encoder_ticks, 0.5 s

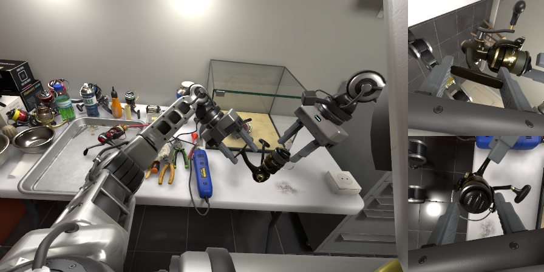R joints 103 49 -98 105 -69 67 123, 445 -116 244, 5 43 -90, 94 30 19, 50. L joints 59 14 -46 64 -80 94 -156, 477 -13 189, -37 -72 -59, -13 -59 80, 63. Torso joints 378. Camera 36 144 579, 79 -7 -61, -1 -100 10
3216,2601,928,3245,1262,2806,3452,50,2724,2204,1523,2780,1142,3115,271,63,378

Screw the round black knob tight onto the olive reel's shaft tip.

3160,2602,999,3244,1227,2845,2752,50,2722,2204,1524,2778,1145,3115,268,53,379
